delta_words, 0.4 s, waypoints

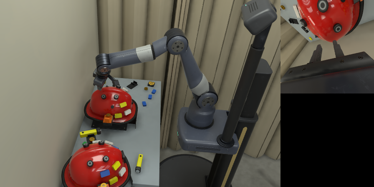R -162 868 1189, -13 88 45, -35 38 -85, 37. Base. Camera 1125, 3 61 79, 100 -5 0

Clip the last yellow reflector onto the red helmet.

R left 9 down 20 away 146 tipnear 10 cw 1 tipright 1 open 1 B500500500
